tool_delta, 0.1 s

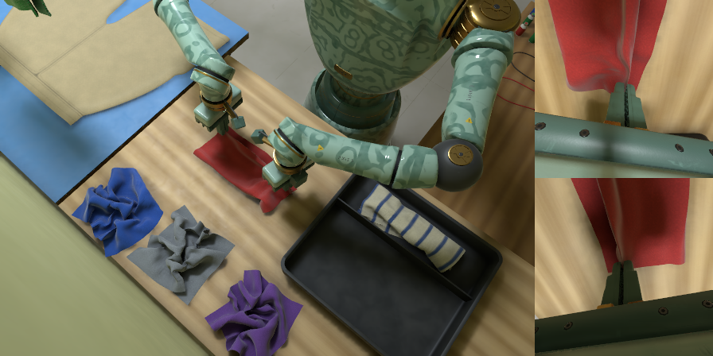R -99 896 537, 1 100 -1, -65 0 -76, 2. L 57 898 388, 1 100 0, 80 -1 60, 2. Base. Camera 933, 1 91 41, 100 -1 0

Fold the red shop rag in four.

R499499502500500500498 L499502502500500499498 B500500500
